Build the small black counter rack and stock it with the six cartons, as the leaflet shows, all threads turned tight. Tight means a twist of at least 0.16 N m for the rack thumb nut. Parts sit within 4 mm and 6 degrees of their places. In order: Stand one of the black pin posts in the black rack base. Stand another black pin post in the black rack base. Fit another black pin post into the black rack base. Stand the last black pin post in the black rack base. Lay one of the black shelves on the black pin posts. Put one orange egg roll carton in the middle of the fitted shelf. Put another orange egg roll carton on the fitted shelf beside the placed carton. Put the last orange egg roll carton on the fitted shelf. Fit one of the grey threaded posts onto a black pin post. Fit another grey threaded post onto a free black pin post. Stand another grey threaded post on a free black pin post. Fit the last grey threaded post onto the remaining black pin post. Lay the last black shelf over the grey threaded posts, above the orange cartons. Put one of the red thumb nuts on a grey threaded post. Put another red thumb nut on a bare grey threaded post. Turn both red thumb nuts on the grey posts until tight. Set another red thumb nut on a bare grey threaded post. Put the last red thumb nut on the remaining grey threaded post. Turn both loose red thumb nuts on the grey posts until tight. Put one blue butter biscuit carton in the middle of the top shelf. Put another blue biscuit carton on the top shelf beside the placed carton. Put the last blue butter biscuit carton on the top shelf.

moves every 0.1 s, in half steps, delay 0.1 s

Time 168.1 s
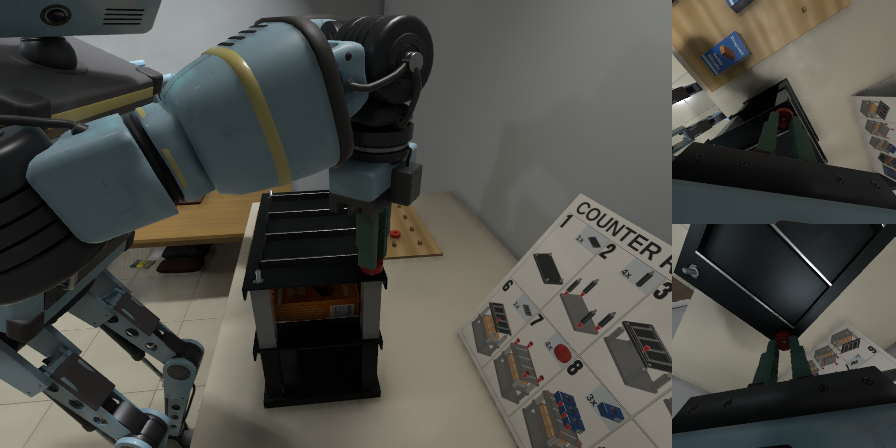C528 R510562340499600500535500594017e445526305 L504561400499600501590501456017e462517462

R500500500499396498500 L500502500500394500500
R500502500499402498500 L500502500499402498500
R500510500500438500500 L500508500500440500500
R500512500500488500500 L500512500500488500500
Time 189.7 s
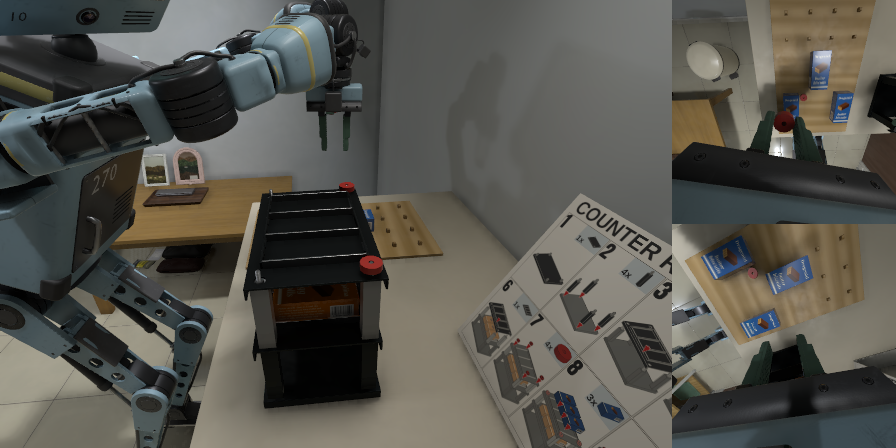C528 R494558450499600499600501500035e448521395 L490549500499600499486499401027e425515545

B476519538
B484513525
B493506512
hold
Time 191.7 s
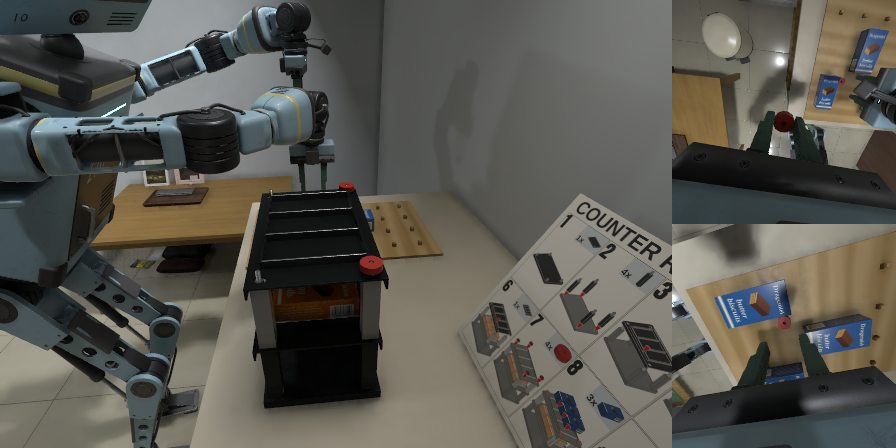C528 R484601471499600499599501511042e445545405 L473549521499600499496499400027e408515556

R500536500
hold
hold
hold
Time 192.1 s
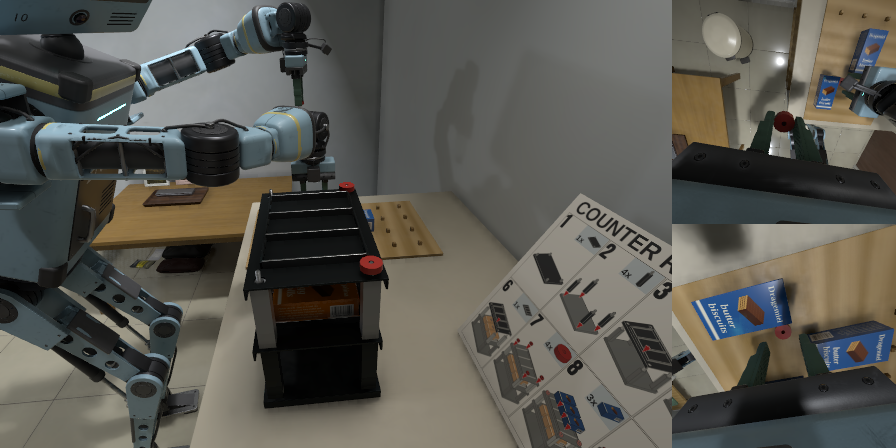C528 R484607471499600499599501511042e445547405 L473548521499600499496499400027e408515556

R498524501
R498546501
R498554501e495522504
R500546503502500499500e497518505
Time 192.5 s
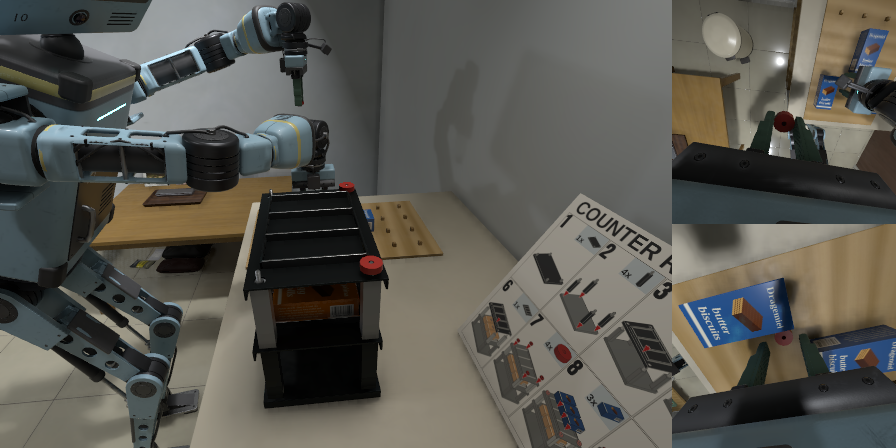C528 R483615471499600499599501510042e444551406 L473549521499600499496499400027e408515556

R498528501
R500508500
hold
hold
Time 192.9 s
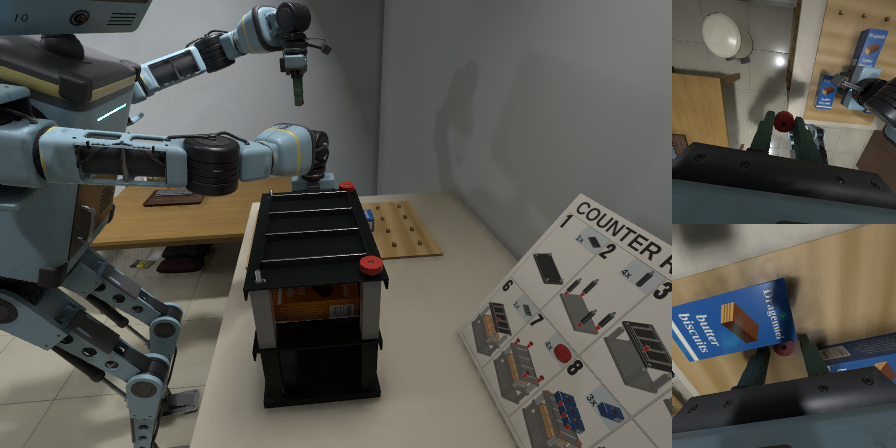C528 R483619472500600499599500511042e443553407 L473548521499600499496499400027e408515556

R500500500500500500460
R500500500500500500460
R500500500500500500463
hold
R500494500
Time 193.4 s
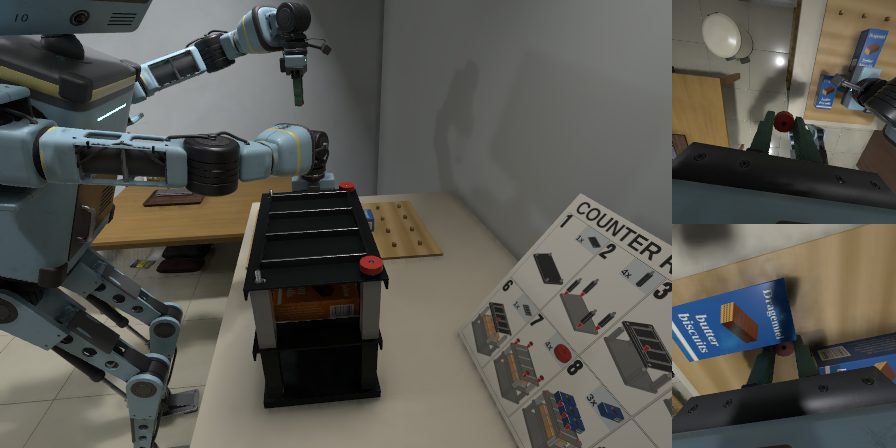C528 R483619472500600499599500511026e443553407 L473549521499600499496499400027e408515556

R500468500 L500500494
R502438499500502500500 L501500489
R502420493500508500500 L501498486
R504416486500518500500 L501500483
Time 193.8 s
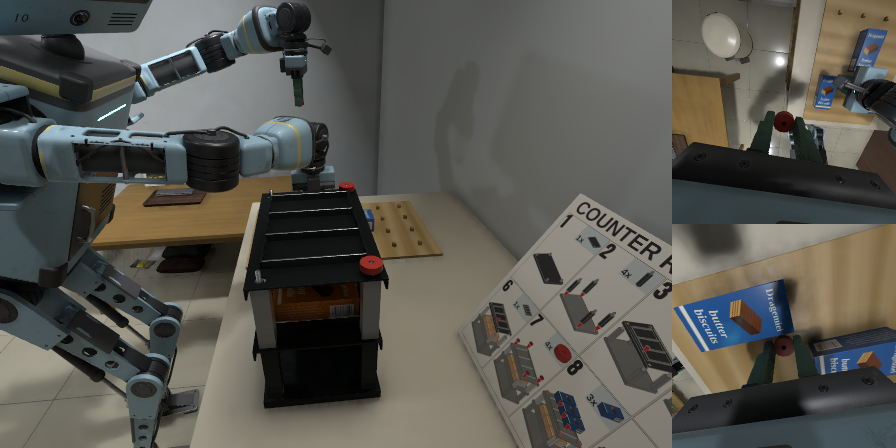C528 R484609471500600499600500509026e445547404 L473549520499600499496499400027e408515555

R507432481500528503500e508462482 L503500482
R509452476500532503500 L503500482
R512466474500536500500 L501500480
R510470475500536500500 L501498477
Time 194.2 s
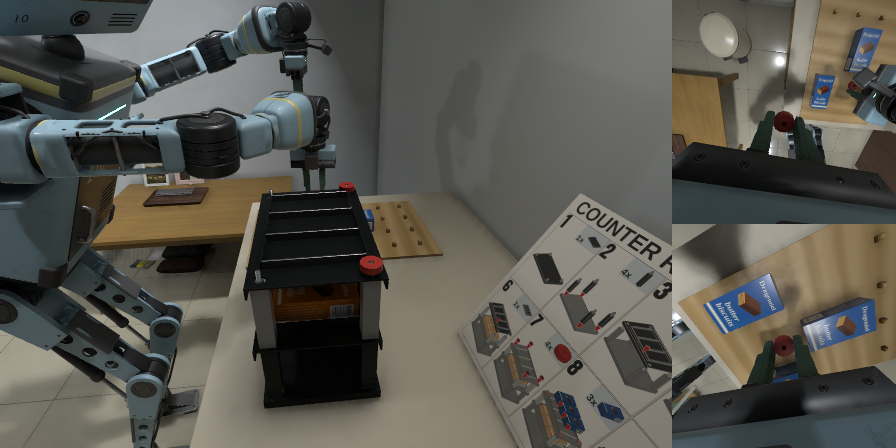C528 R485596467499600499599501487026e447541400 L474549516499600499496499400027e410515553

R510474475500536500500 L503500476
R510474475500536500500 L503500476
R509474474498534501500 L503500476
R510472475500534500500 L502500475
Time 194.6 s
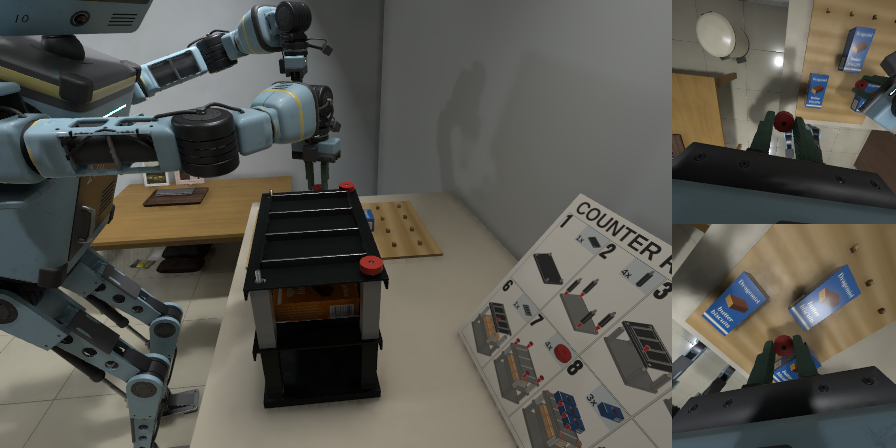C528 R487590461499600499592500461026e447538395 L474548510499600499496499400027e412514549

R510474475500536500500 L502500475
R510474472500536500500e501482480 L502500475
R510474475500534500500e501480483 L503500476
R510472475500534500500 L503500476
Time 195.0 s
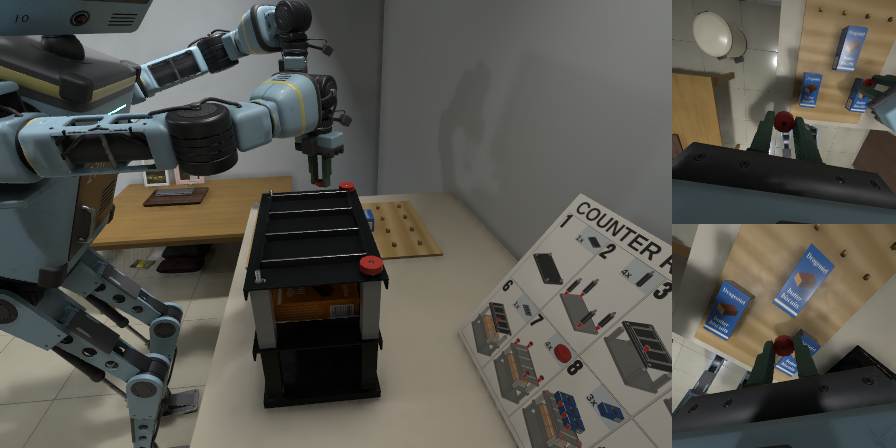C528 R490584455500600499578500437026e447535391 L475548505499600499496499400027e413514546

R509476474498536501500 L503502476
R510472475500536500500 L503500473
R510474475500536500500 L503500473
R510474475500536500500 L502500475
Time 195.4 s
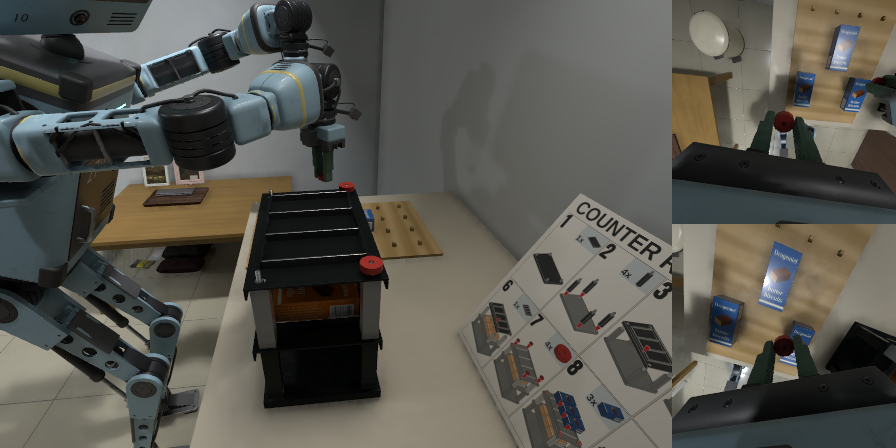C528 R492578450500600499558500418026e448532388 L475548499499600499496499400027e415514542

R510474475500536500500 L502500475
R509474474500534500500 L503500476
R509474474500534500500 L504500475e506492479
R510472475501536502500 L503500473
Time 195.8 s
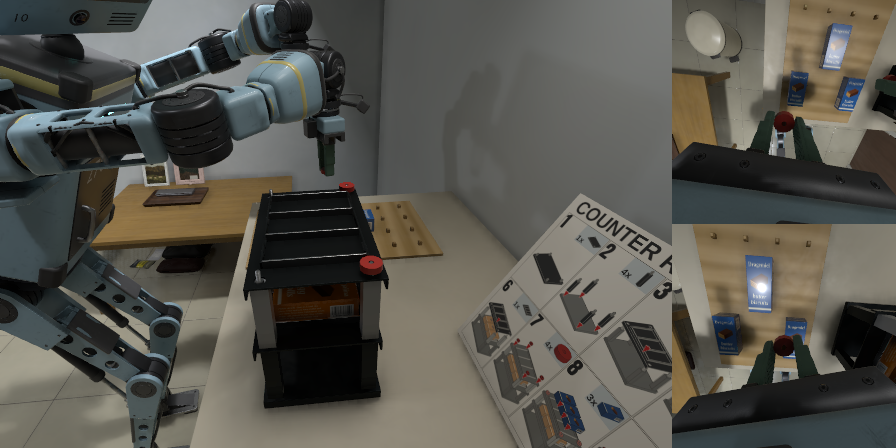C528 R494572444500600499533499406026e447530384 L476548494499600499496499400027e417513538

R512472474501536502500 L502500475502500499500
R510476472498536501500 L502502475
R510472475500534500500 L503498476
R510474475500534500500 L503498476
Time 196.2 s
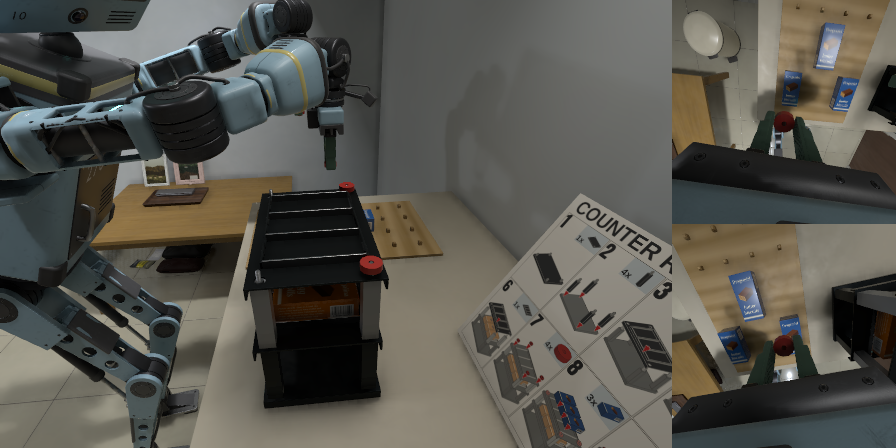C528 R497566438499600499506499400026e447527382 L476548488500600500496500400027e418513533

R510474475500536500500 L501500477
R510472475500536500500e497482487 L501500477
R510472475500534500500e496478490 L503500479e503496482
R509474474500534500500 L501500480
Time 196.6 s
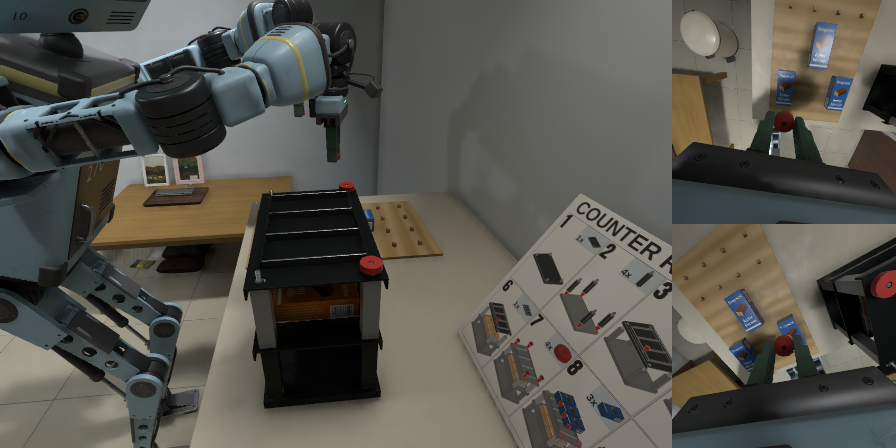C528 R499560433499600500478499402026e446524379 L477549483499600500496500400027e419513529

R510470475500536500500 L503496482
R509478474498536501500 L501504483
R512474474500536500500 L502500485
R512474474500536500500 L501498486
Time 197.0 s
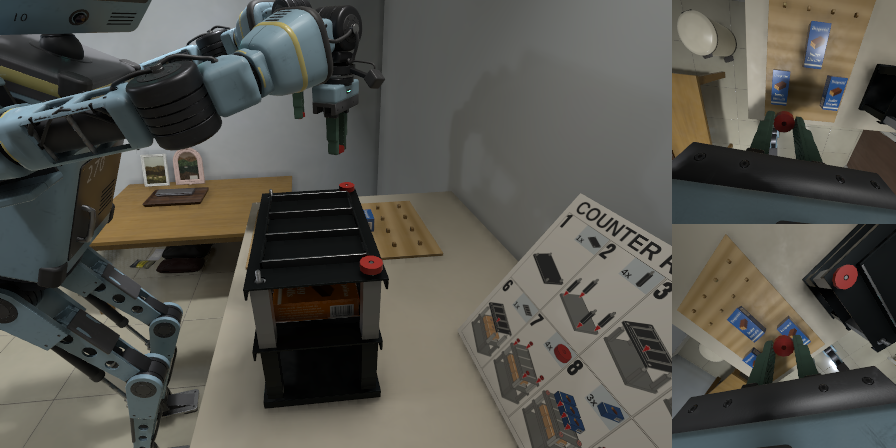C528 R501554427499600500453499412026e446520378 L477548479500600500496500400027e420512526

R510472475500536500500 L501500486
R509474476500532500500 L501500489
R505486485500520500500 L500500494
R502496496
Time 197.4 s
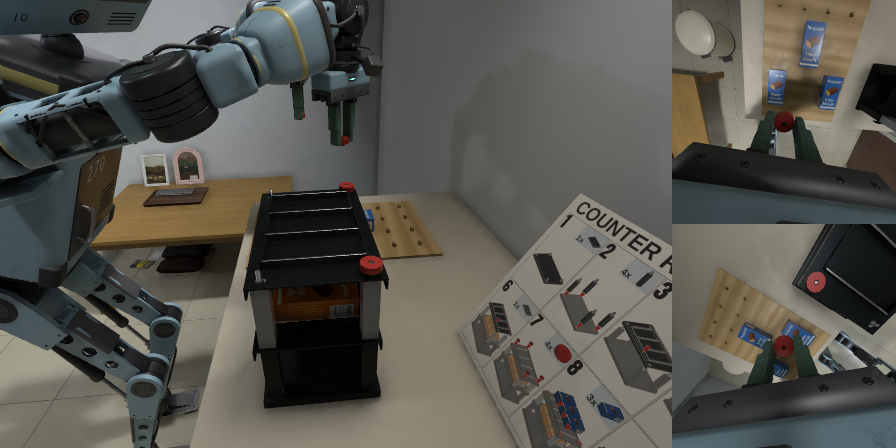C528 R503549422499600500432499427026e445518377 L477548476500600500496500400027e420512524

L500500500
hold
hold
hold
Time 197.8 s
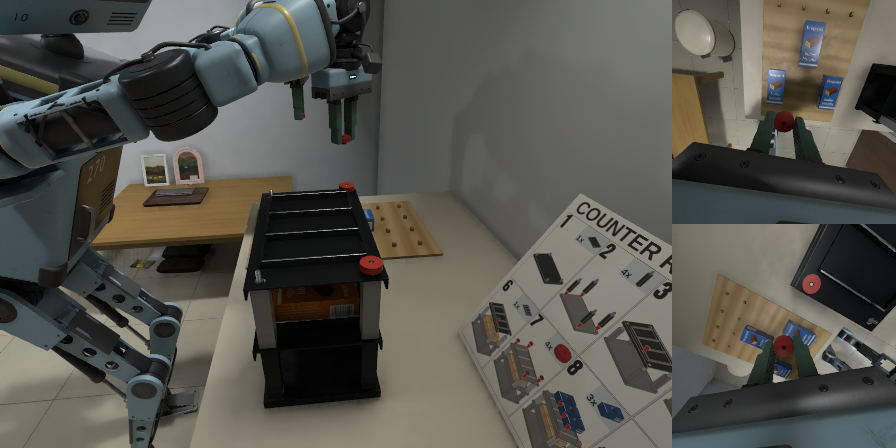C528 R503549421499600500431499427026e445518378 L477548476500600500496500400027e420512524

B500498497
B498493489
B495486477
B493479465
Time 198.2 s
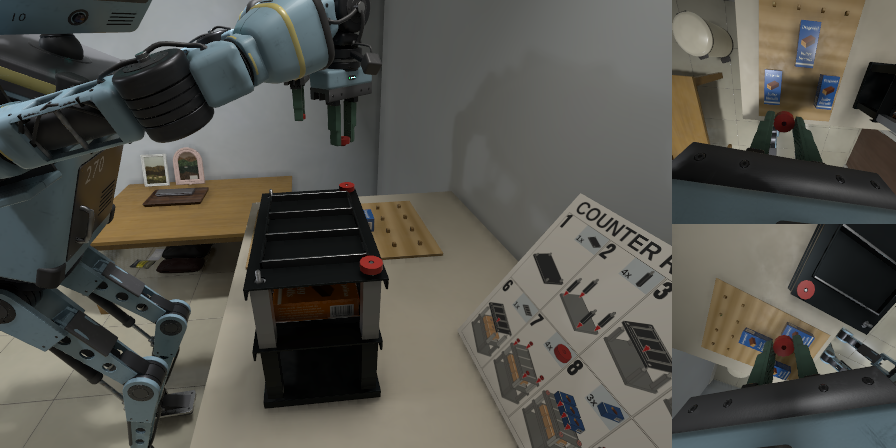C528 R502549414499600499429499430026e442518371 L478549469499600500493500400027e422512518

B491474456
B490471450
B489469447
B489468446
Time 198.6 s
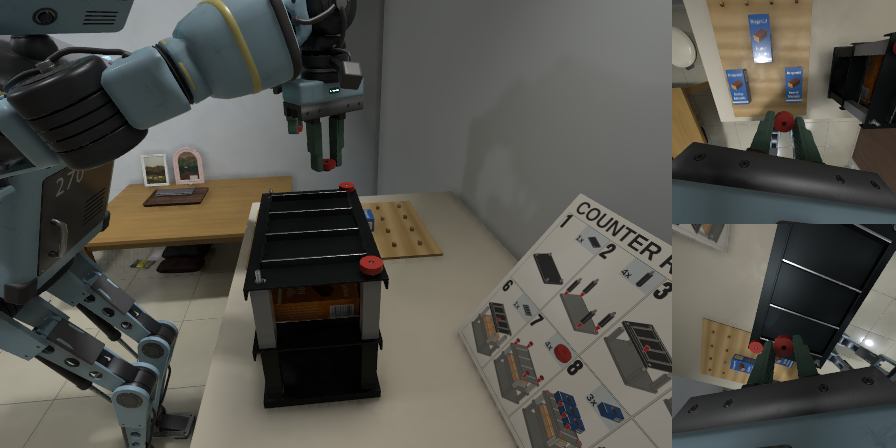C528 R493549375499600500419499441026e428518343 L478548434499600500478500402027e430512491

B489470449
B490474455
B492479463
B495485473
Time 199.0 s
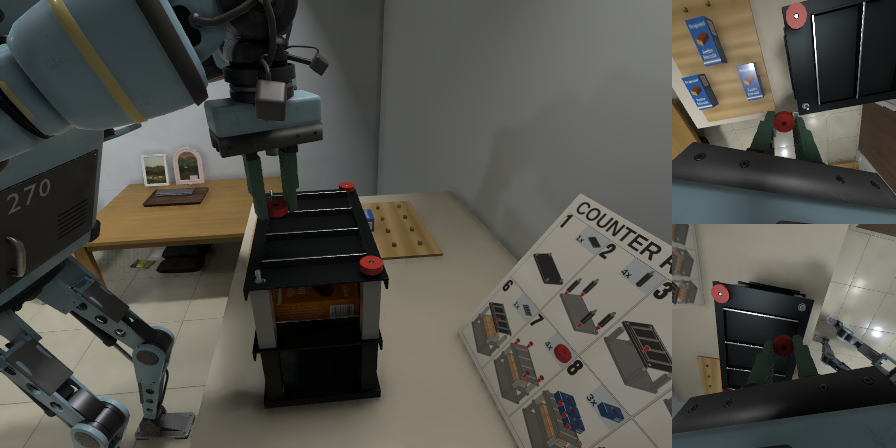C528 R479549341499600501412500453026e410518319 L472548401500600501464501407027e433512465

R502500506498500501500 B498491485
hold
hold
hold
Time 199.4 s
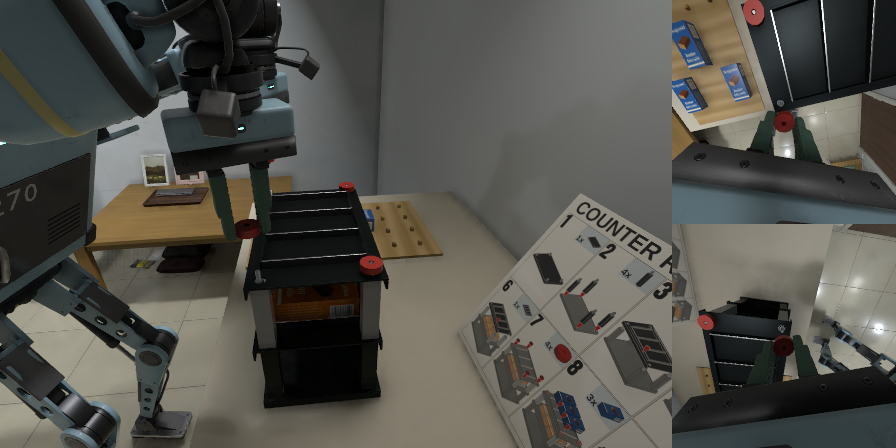C528 R476549336499600500410499456026e406518315 L471548396500600500462500407027e433512461

hold
hold
hold
R500500500
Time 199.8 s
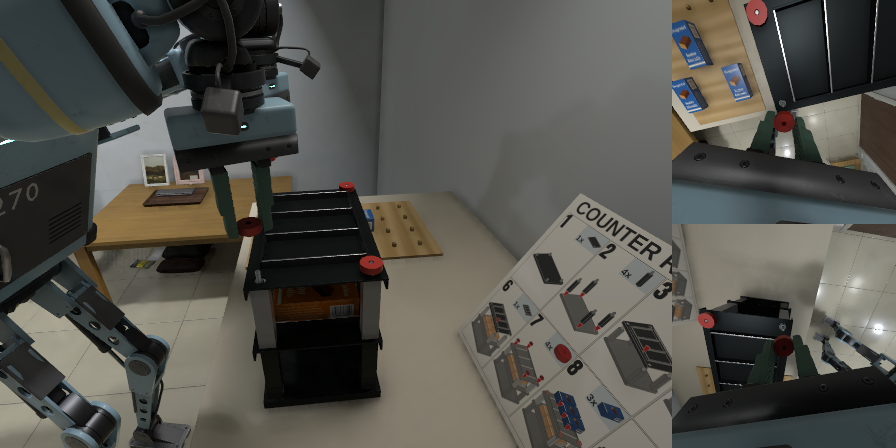C528 R476549336499600500410499456026e407518315 L471548396500600500462500408027e433512461

hold
hold
hold
R501514502 L498514501
R502526506 L498524504
